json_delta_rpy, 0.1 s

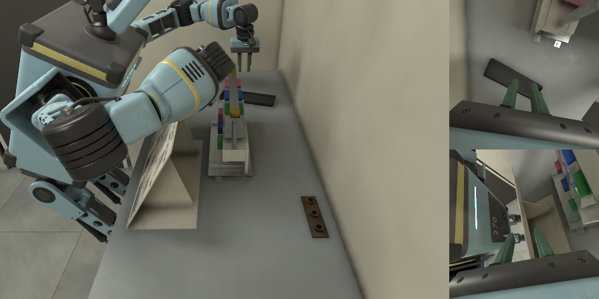R 352 -150 289, -41 57 -71, 87 0 -50, 39. L 540 317 184, 0 0 -100, -100 -1 0, 25. Base. Camera 459 -901 690, 0 80 -60, 100 0 0

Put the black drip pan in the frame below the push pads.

{"left": {"position": {"x": 1.6, "y": 5.5, "z": -8.6}, "rotation": {"roll": 0.0, "pitch": 0.1, "yaw": 7.9}}}
